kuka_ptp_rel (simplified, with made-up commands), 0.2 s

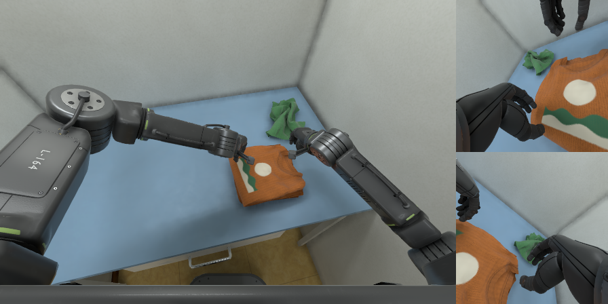R joints 18 43 -31 113 19 -66 40, 527 -221 962, 14 1 -99, 99 5 14, 28, tips 12 19 104, 18 59 105, 4 60 106, -10 60 102, -23 61 91. L joints 83 13 -119 89 38 -46 84, 527 -39 917, 0 0 -100, -91 41 0, 30, tips 13 -18 105, 18 -61 105, 3 -61 105, -11 -61 102, -24 -63 92. Torso joints 839. Base. Head 0 54. Camera 128 -1 1499, 58 0 -82, 0 -100 0

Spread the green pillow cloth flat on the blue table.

R: PTP_REL {A1 -0.07, A2 0.06, A3 0.04, A4 0.07, A5 0.01, A6 0.03, A7 0.03}
L: PTP_REL {A1 0.01, A2 -0.02, A3 0.01, A4 0.06, A5 -0.03, A6 -0.08, A7 0.05}
L: GRIP(30.0)
SET_base({forward 47.8, left -8.8, turn_left -2.08})
